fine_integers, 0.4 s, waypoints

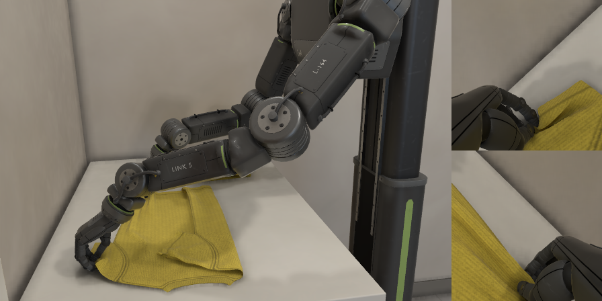R 546 -151 12, 1 0 -100, 100 1 1, 0, tips 12 38 101, 14 51 104, 3 50 104, -10 47 102, -24 49 92. L 635 191 12, 1 0 -100, -100 -1 -1, 0, tips 16 -45 99, 24 -48 104, 3 -45 103, -10 -45 102, -23 -47 92. Base. Camera 482 984 464, -15 -95 -28, -99 16 -2
54611,-15064,1193,22048,22268,116,0,1202,3818,10114,1373,5096,10426,320,5034,10412,-1036,4664,10222,-2356,4857,9195,63490,19068,1219,-22267,22137,-132,0,1594,-4550,9891,2427,-4754,10417,328,-4478,10290,-1049,-4535,10243,-2319,-4697,9198,0,0,0

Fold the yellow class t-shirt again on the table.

54485,-15132,808,22102,22291,14,0,1802,6510,8414,1686,3189,9620,409,4223,10070,-1035,4603,10216,-2347,4744,9194,63369,19056,791,-22279,22166,-16,0,1789,-6638,8490,1593,-2948,9663,382,-3798,10005,-1050,-4316,10245,-2326,-4475,9198,2,-3,-1
